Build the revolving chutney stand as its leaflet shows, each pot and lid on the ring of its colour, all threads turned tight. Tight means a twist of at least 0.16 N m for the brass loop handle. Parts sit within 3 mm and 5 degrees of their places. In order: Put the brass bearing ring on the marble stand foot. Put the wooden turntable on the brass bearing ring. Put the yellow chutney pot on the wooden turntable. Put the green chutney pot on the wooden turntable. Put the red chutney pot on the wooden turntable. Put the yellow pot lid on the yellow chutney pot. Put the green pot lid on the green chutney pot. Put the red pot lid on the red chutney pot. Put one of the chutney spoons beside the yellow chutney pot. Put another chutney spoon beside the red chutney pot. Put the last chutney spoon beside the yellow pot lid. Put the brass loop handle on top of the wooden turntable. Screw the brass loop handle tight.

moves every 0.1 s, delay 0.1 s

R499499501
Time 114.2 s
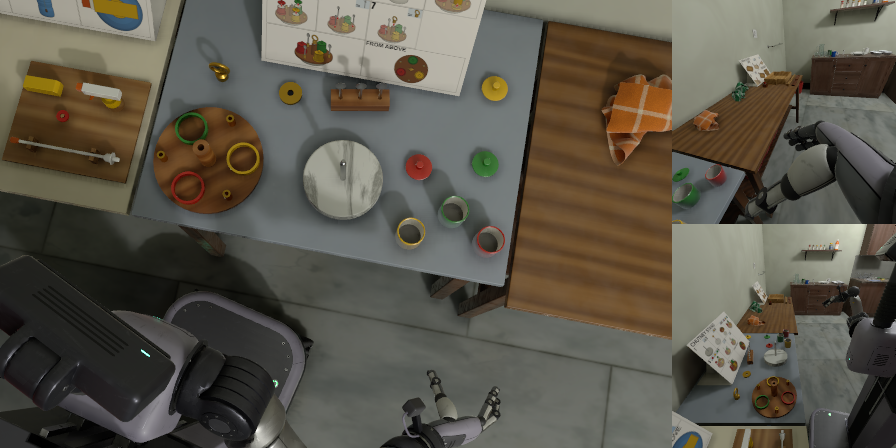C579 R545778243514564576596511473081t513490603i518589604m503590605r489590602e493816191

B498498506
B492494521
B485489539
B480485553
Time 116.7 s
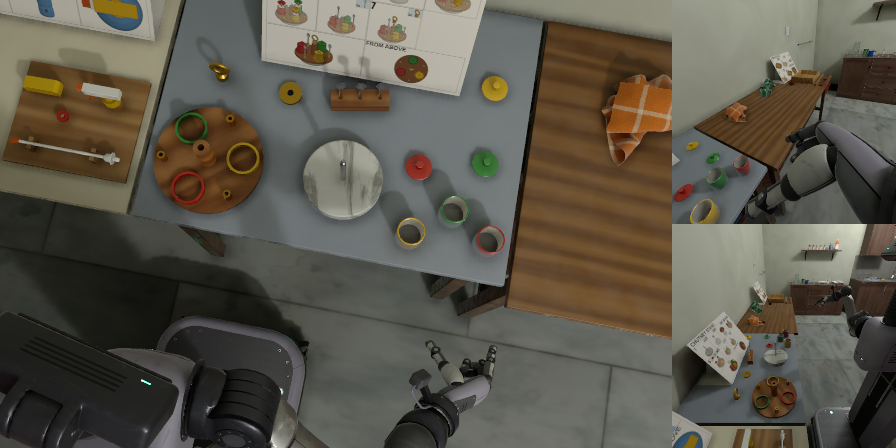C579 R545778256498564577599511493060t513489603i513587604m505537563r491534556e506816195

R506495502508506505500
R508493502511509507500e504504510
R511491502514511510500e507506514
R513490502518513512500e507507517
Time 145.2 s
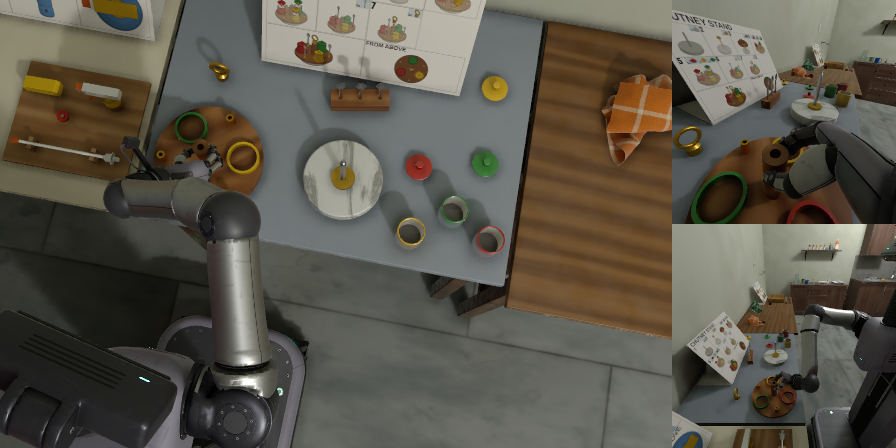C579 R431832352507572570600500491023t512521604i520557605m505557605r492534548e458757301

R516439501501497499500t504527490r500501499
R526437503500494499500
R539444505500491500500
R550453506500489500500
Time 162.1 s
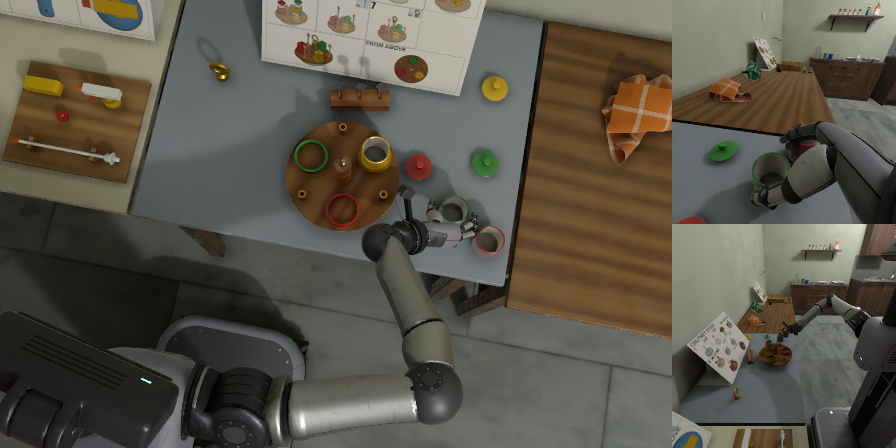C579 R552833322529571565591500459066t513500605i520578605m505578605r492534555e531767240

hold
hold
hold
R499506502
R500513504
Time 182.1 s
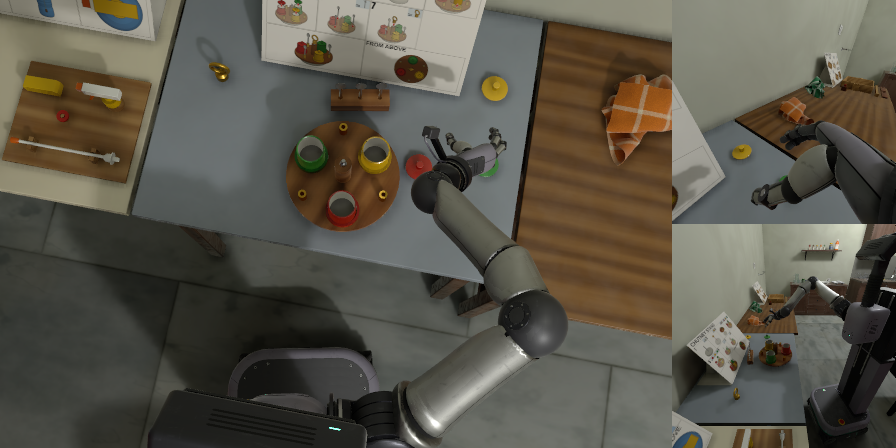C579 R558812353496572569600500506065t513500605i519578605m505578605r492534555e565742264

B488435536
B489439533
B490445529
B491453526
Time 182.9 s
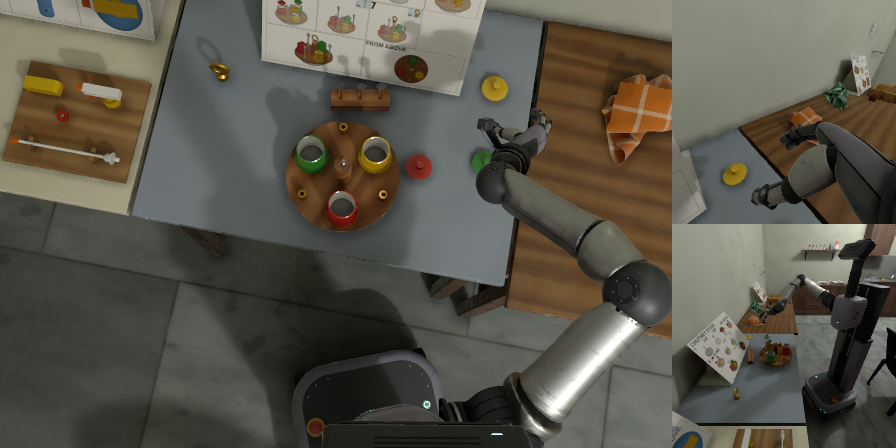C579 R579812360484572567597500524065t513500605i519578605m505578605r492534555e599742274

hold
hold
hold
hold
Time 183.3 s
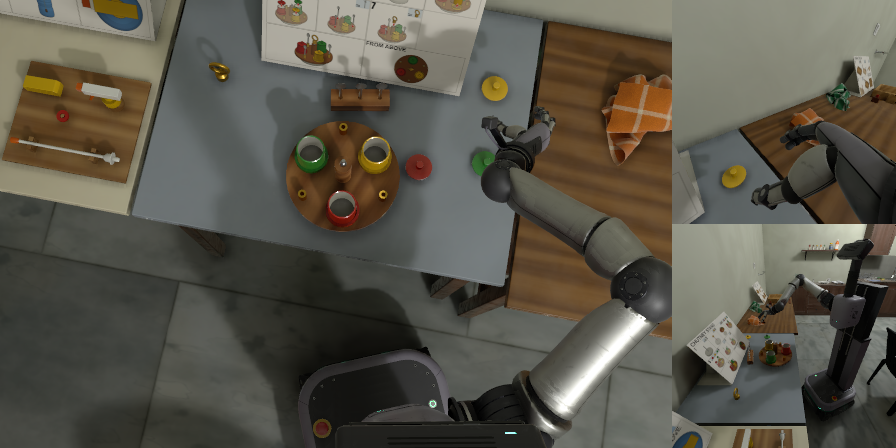C579 R579812361483573567597500525065t513500605i519578605m505578605r492534555e601742275

hold
hold
hold
hold
Rt500499500i500502500m499495499
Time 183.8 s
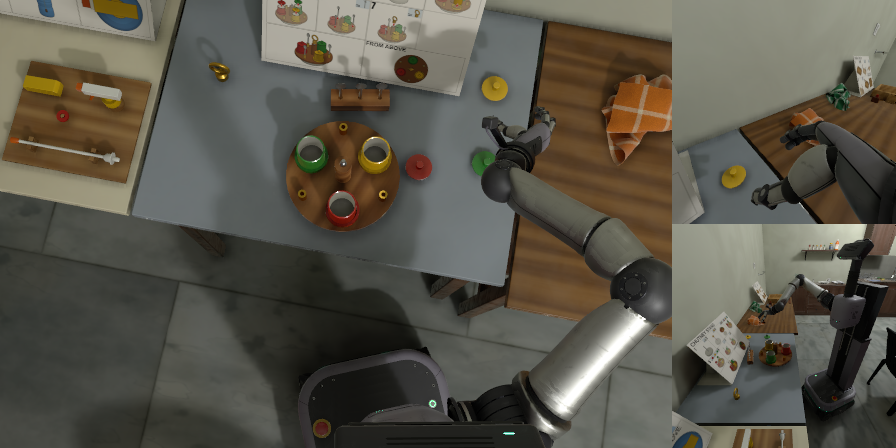C579 R580812361483572567597500525065t513500605i519578605m505578605r492534555e601742275

Rt500496500i497505500m499478492
Rt500492499i495508499m499466478
Rt500491499i494508499m500466466
Rt500493499i496506499m501479466
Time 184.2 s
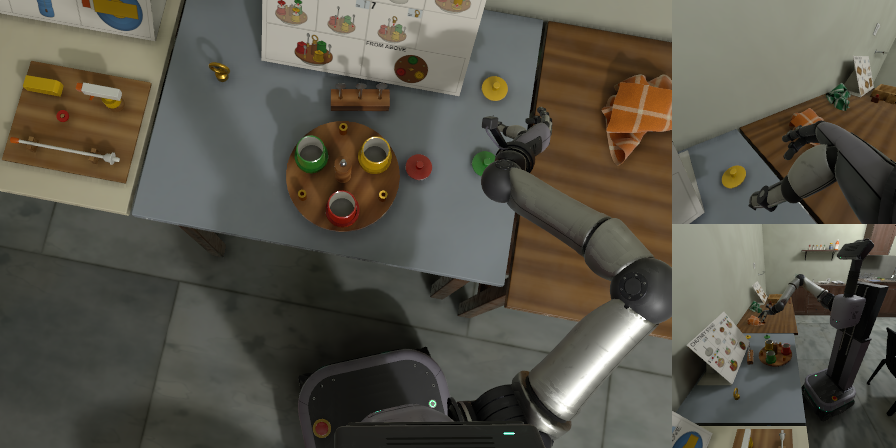C579 R580812361483572567597500525060t513495604i516585605m505550591r492534555e601742275

Rt500496499m500492479
Rm501498493
Rm500500497
hold
hold
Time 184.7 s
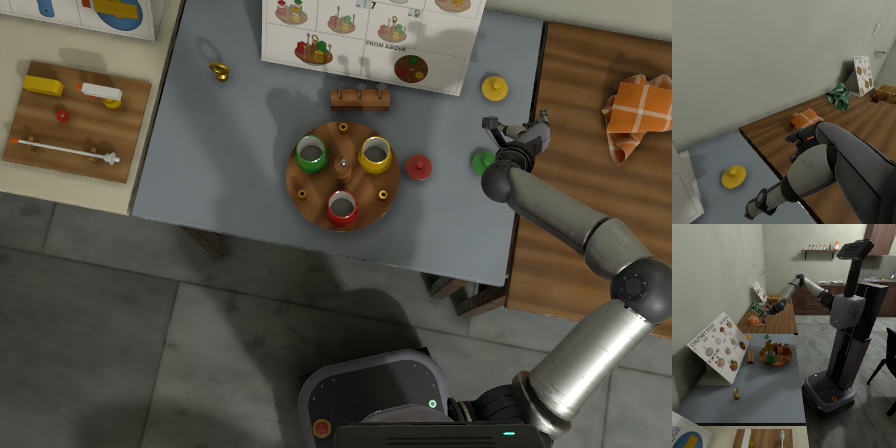C579 R580812361483572567597500525060t513490603i513588604m505537564r492534555e601742275

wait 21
R499504506t500511501i499493501
R499510514501499500500t500517501i499488501
R499518525502498500500i500488501
R499524534503497501500t500512500
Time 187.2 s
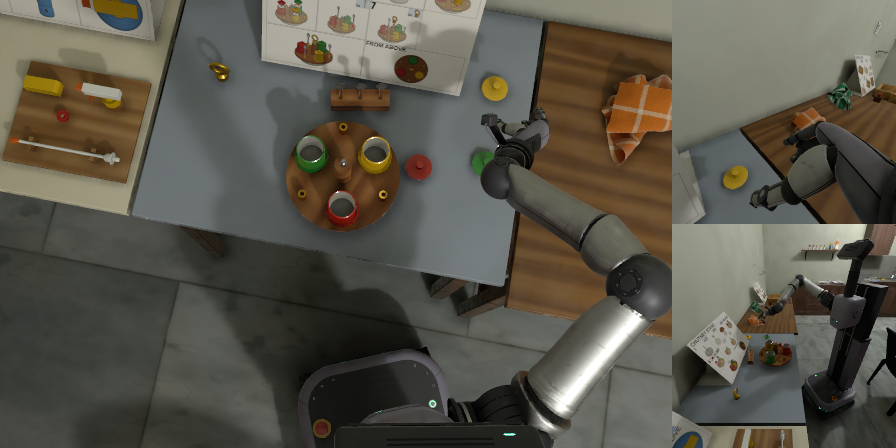C579 R580814364483572567597500525044t513501604i512578607m505537563r492534555e600743276

R499530541503496501500t500514500i500493499
R500534544503495501500t500514500i500491499
R500535542503496501500i500490499
R499535537503496501500t500502500i500489500
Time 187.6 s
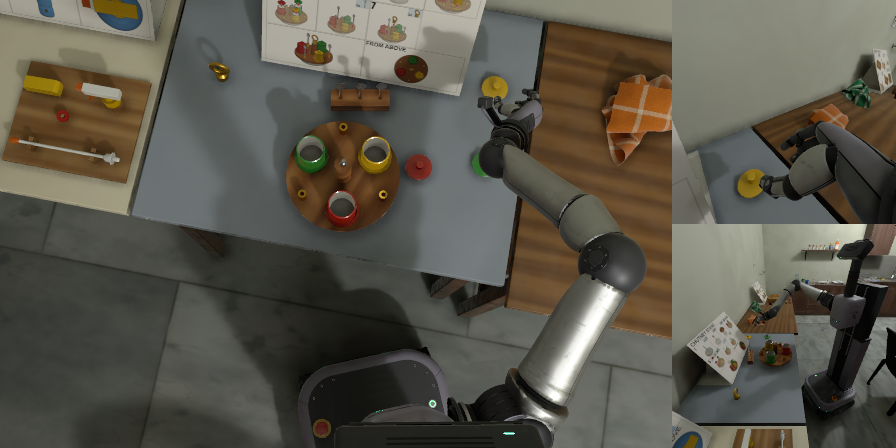C579 R579823376479570568596500529026t513515604i513570605m505537563r492534555e594751285

R499532528503497501500t500501500i500495500
R499530519t500501500i500496500
R500526511m500500499
R499523506t501508499i501492499m500500498r500500499
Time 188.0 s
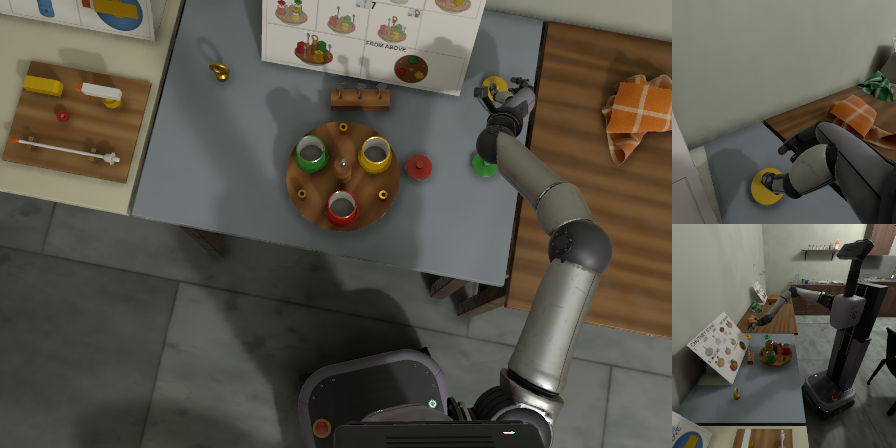C579 R579835387476568569595500532018t513519604i513561605m505537563r492534555e587763292

R499516503t500502500i500498500m500500499r499500500
R499510501t500508499i500492499m500500499r500500499
R499503500501500500500t499497501i499502501m500500501r500500501
R500500499
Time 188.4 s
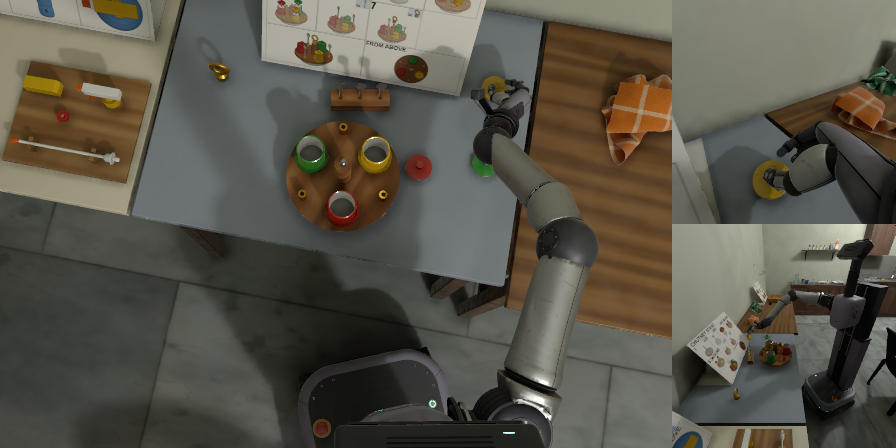C579 R579842389476568569595500533009t513524604i513555605m505537561r491534555e584768294

hold
Rt500498500
hold
R499499499
R498503500
R497508501
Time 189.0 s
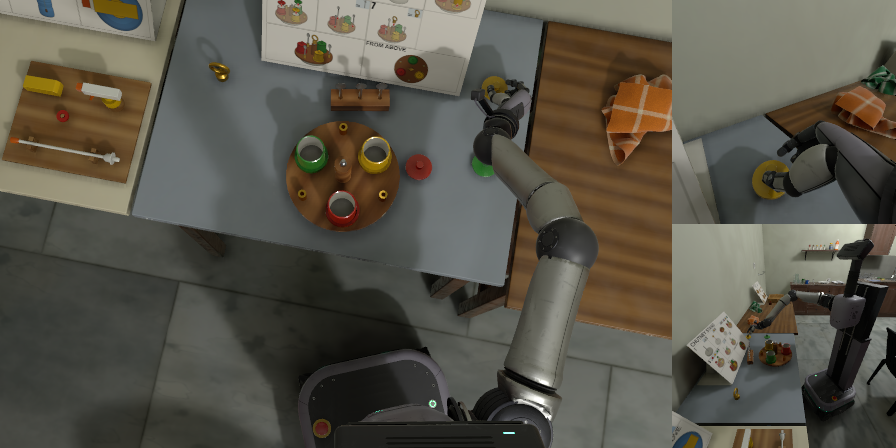C579 R579842389476567570594500533015t512520605i513558606m505537562r492534556e584769294

R497511502
R497511502500499499500t500505500i500494500
R498508501t500506500i500493500
Rt500506500i500493500
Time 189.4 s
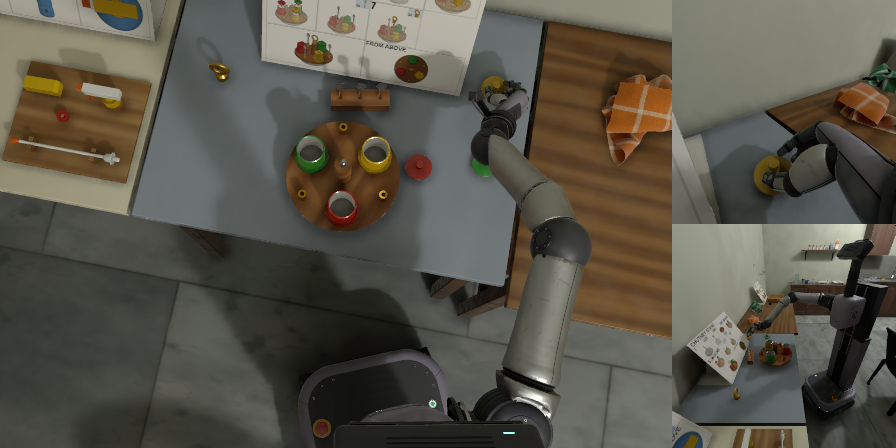C579 R578846390476567570594500533014t512521605i513558606m505537562r492534556e582772294

R499502500500500500500t500505500i501493500
Rt500505500i501493500
Rt500502499i501496499
Rt500508497i501491496m500500499r500500499
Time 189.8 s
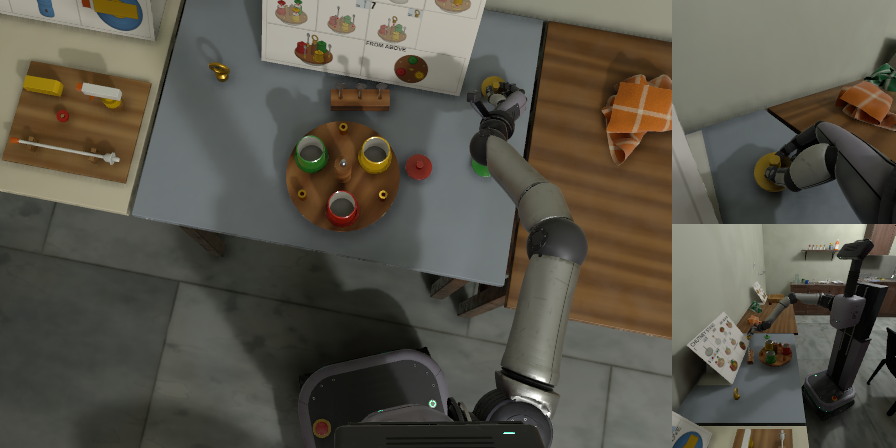C579 R578847390476568570594500534005t513526605i513551606m505537562r492534556e581773295

Rt501513495i502486494m500500497r500500497
Rt501515495i503485494
R500499499m500500497
R500498499m500500497r500500498
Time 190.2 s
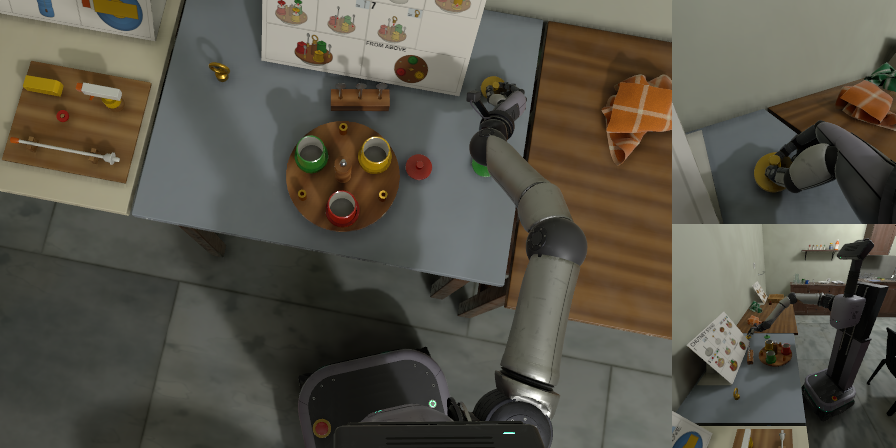C579 R578847390475568569594500534003t513527604i513549606m505537560r492534553e581773295

R499490497r500500498
R495481494
R486473483500499500500m500500497r500500498
R475470472500497500500t502510497i500490496r500500498
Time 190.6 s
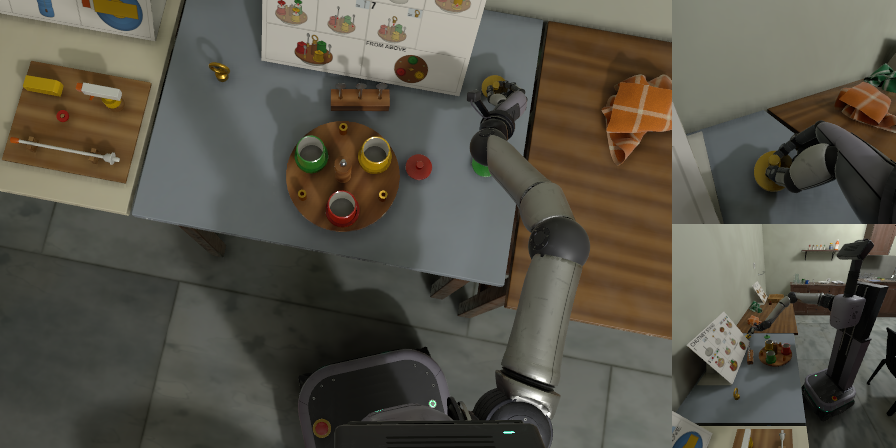C579 R578845390476568569594500533003t512528604i515549606m505537557r492534551e582771294

R465472461500496500500t502506499i499493498r500500498
R459475456500495500500t502508498i499492497m500501498r500501498
R453477456500494500500t502509497i500490497
R450476459500493500500t502511496i502489496e503476491
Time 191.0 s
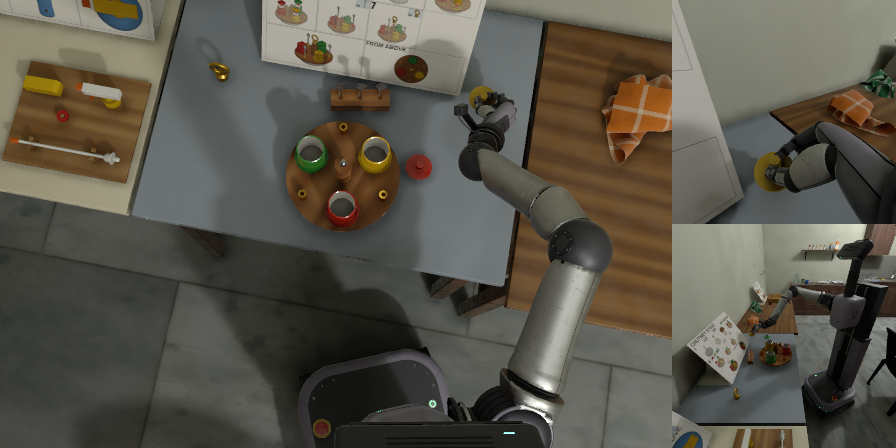C579 R570837381473568569593500536004t513527605i514550606m505537555r492534549e586759291

R446475463500493500500t501513496i502488496m500500499r500501499
R445474467500493500500t501514496i502486495
R443473470500492500500t501514495
R442472473500492500500r500501499
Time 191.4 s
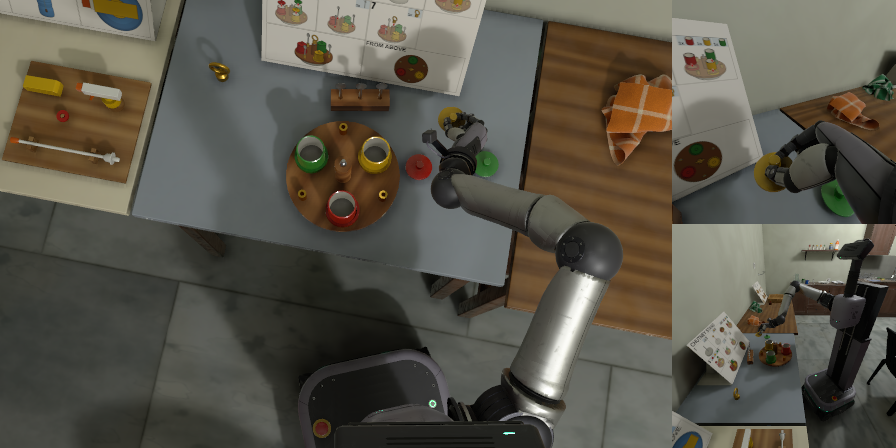C579 R553829367468568566590500543004t513527604i513549606m505538553r492535548e586751288

R442473474500492500500t501512496i502488495
R443475475499492500500t501507498i502492497
R448480477499493500500t501506499i501493498m500500501r500500501
R454486480500494500500r500499501
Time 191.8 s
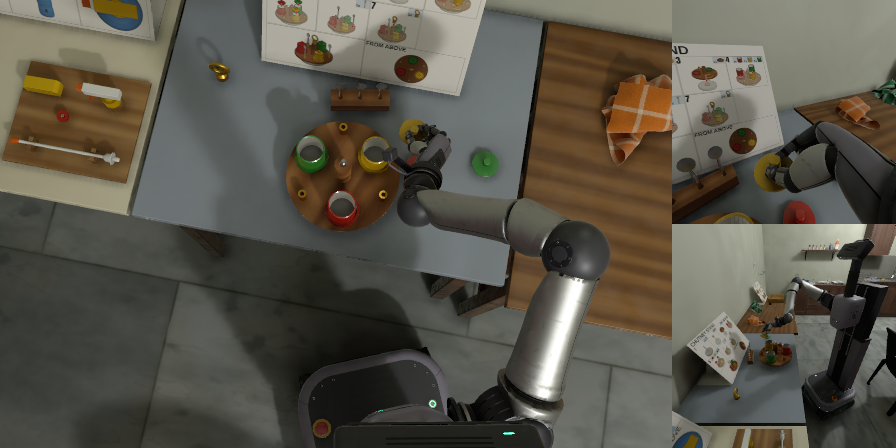C579 R531819356462568563585500552004t513527604i513549605m505538553r492537547e578744288

R464497484500495500500
R474505488500496501500i501493498r500499501
R485508493
R494506497
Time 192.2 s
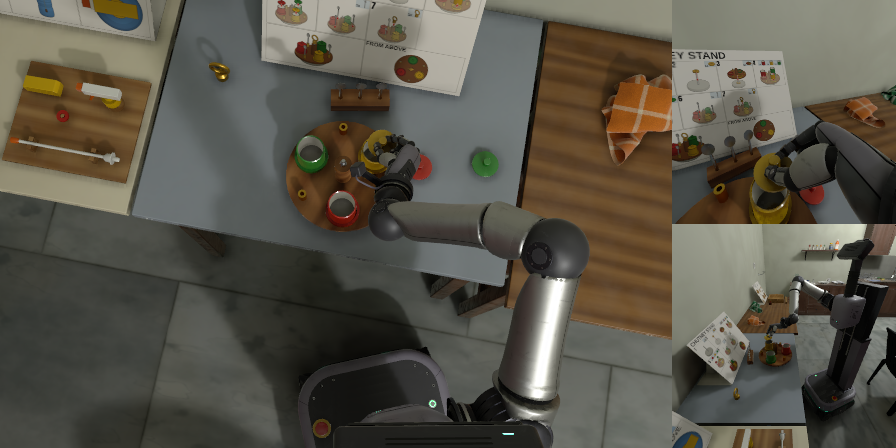C579 R518817350458568560582500558005t513527605i513550606m505538554r492536548e571742288

R498503499
hold
hold
hold
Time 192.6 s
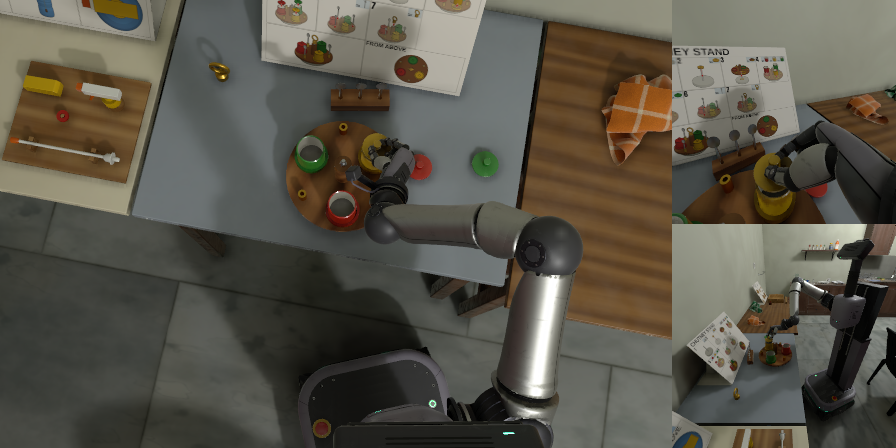C579 R516818350457568560581501558005t513527605i513550606m505538554r492535548e569743289

R499501499500500499500
R499503499500500498500
R499506499500500497500
R499507499
R499508499501500498500
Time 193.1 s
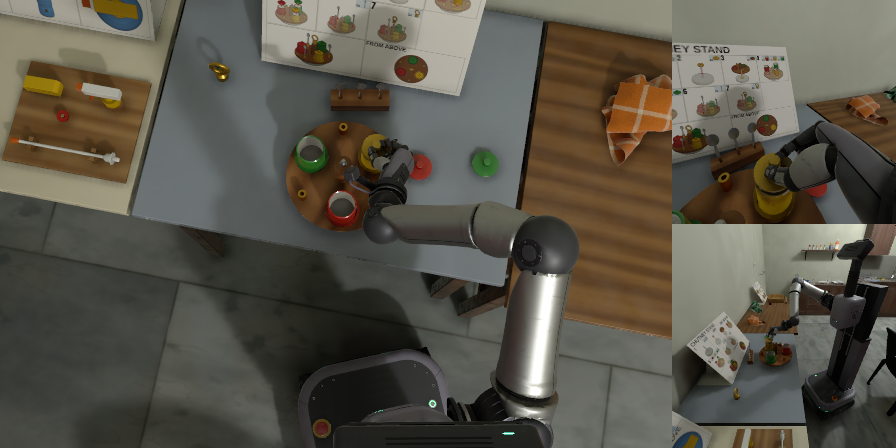C579 R516820350458569559581499558005t513527605i513550606m505538554r492535548e568744289

R499508499t500507498m500499501
R499507499
R499504499500500500500
hold
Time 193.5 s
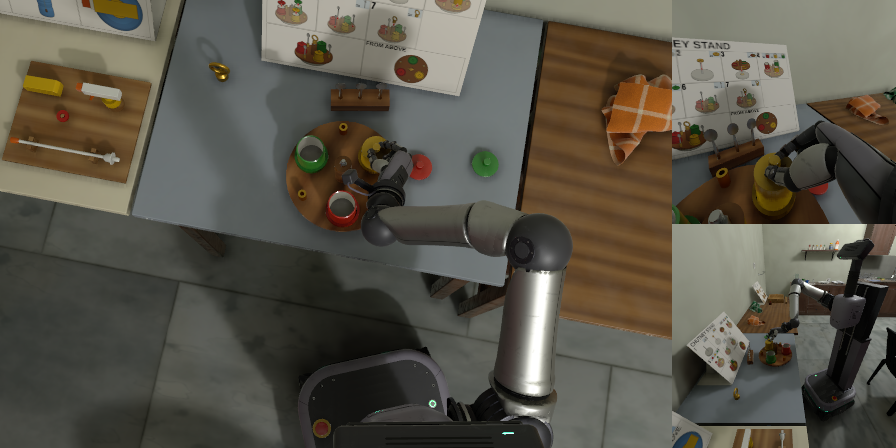C579 R516823350459569560581497558004t513527605i513550606m505537554r492535548e567746290

R500501499
hold
Rt499508497i501491497
Rt499509497m500501499
Rt499507498i501492498r500501499
Rt500503500i501498500m500500499r500500499
Rt500499500i500501500m500499501r500499500
Rt500498500i500502500r500499501
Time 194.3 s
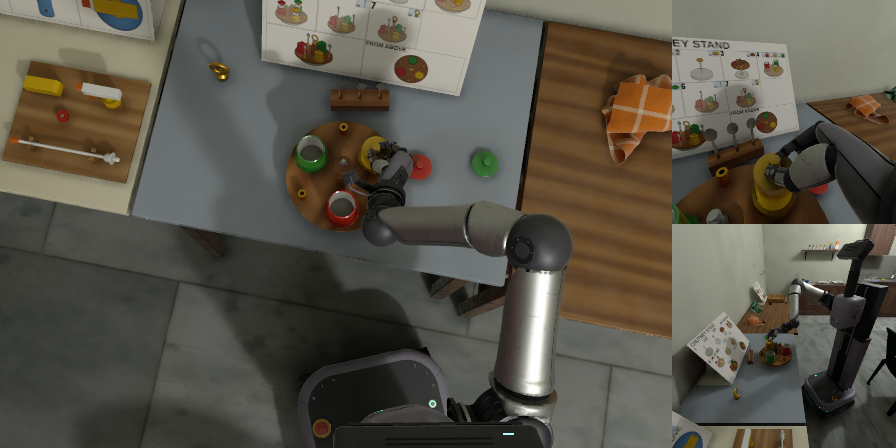C579 R516823349459569560581498558004t514527604i513550606m505538554r492536548e567746290

Rt500497500i500503500r500500501
hold
Ri499502500
hold
R499498499t499496500i499505499
R500491497t499495500i499508499m500500502r500499503
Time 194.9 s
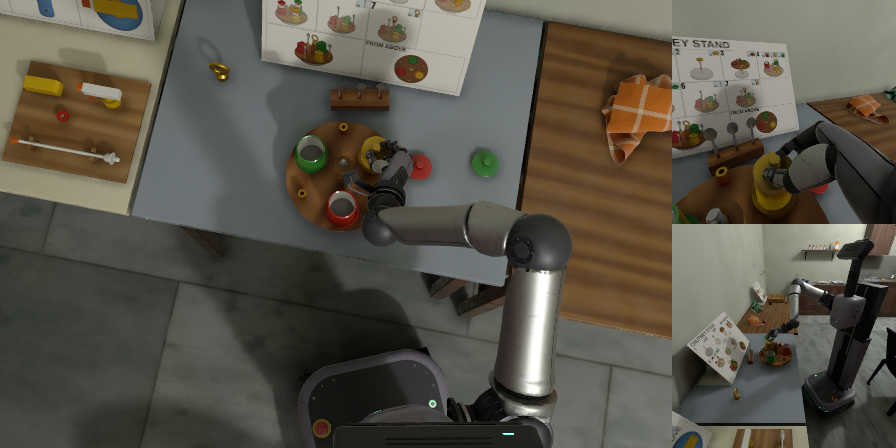C579 R516823349459569560581498558008t515524605i513553606m505537555r492535549e567746290

R503483496t499497500i499509499r500499504
R511480496500501500500i500504500m500500505r500499505
R522484496500503500500t499500500i500500501m500500505r500499504
R537497497500505500500m500500505
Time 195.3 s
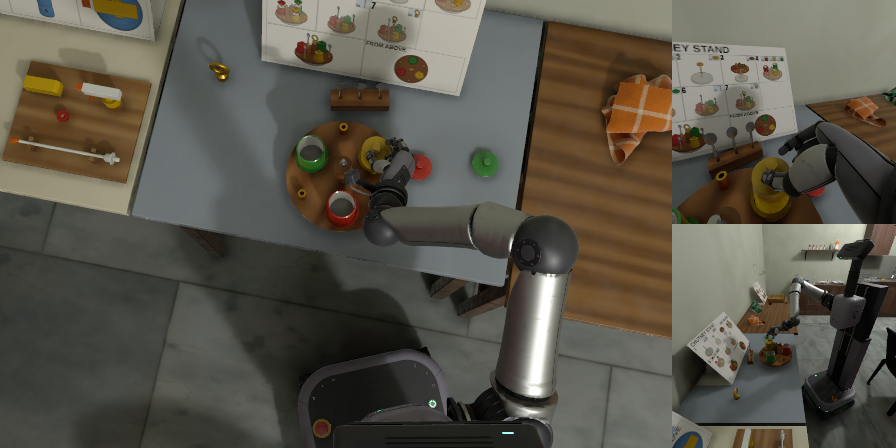C579 R517819349459569560581498558016t514520605i512561605m505536557r492534552e569743289

R549510498500507500500i500498500m500500502r500500502
R557521498499508500500m500500502e536511496
R560525499499509501500
R560526498499509501500
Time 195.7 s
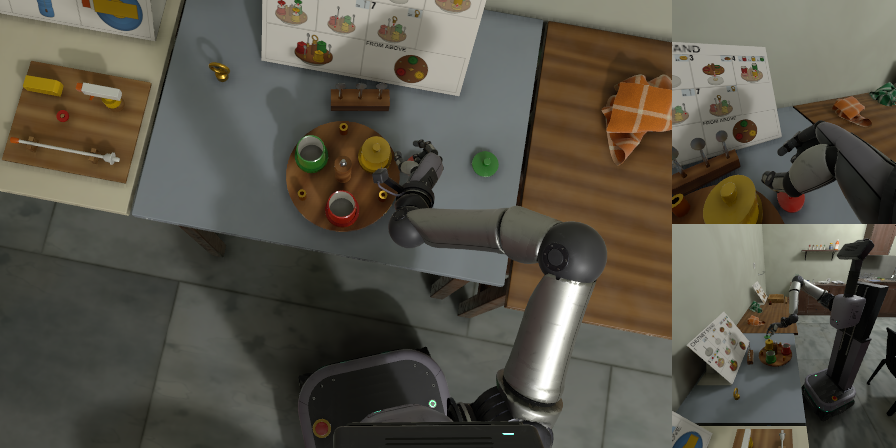C579 R532821348463569562585498553015t513520605i513559605m505536561r492534555e579743287

R559527498500508500500
R558527498500508500500
R555528498500508500500
R549525499500507500500
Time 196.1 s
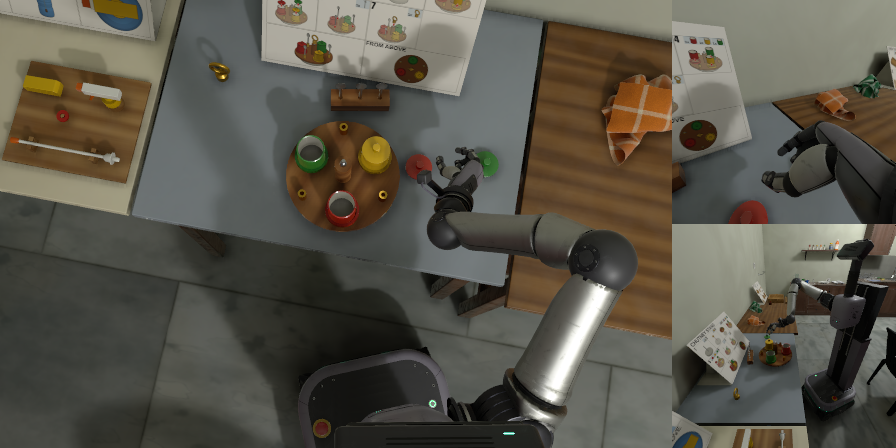C579 R553830348469569565590499544015t513520605i513559605m505536562r492534556e590748285

R541522499500506500500
R532519499500505500500
R524517498500504500500
R515513499
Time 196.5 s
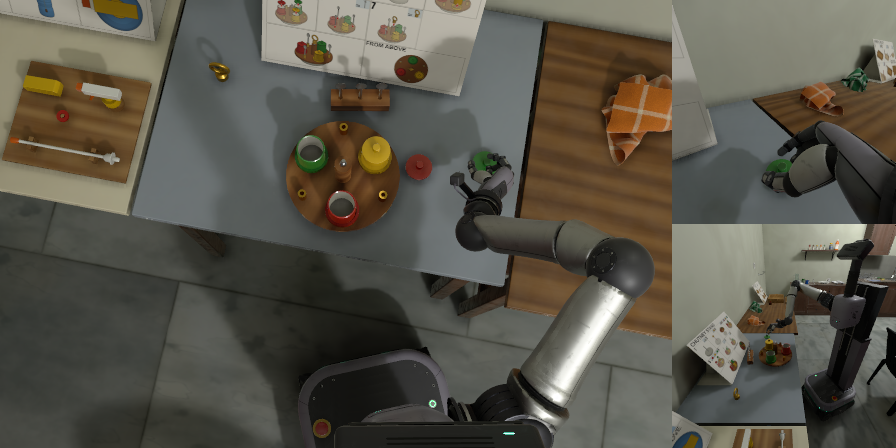C579 R567838348473569567593500538015t513520605i513559605m505536562r492534556e597753283

R507507500
hold
R499500499
hold
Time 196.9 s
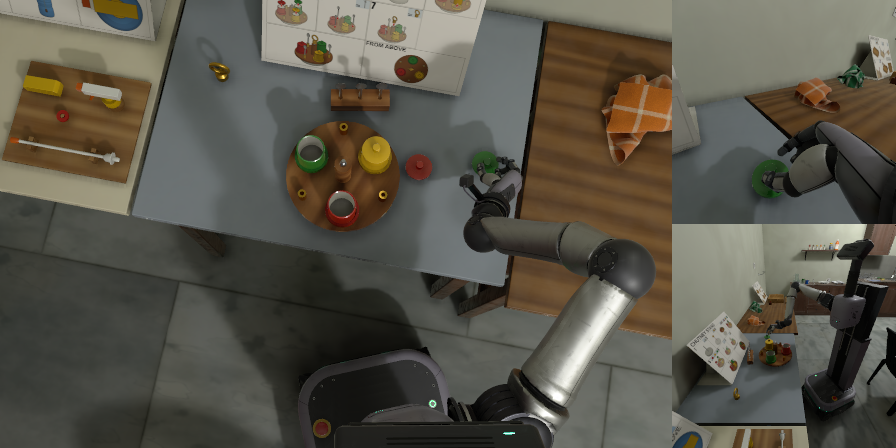C579 R573842348475569568594500535015t513520605i513559605m505536562r492534556e599756283

hold
R498504501
R498508502
R497511503
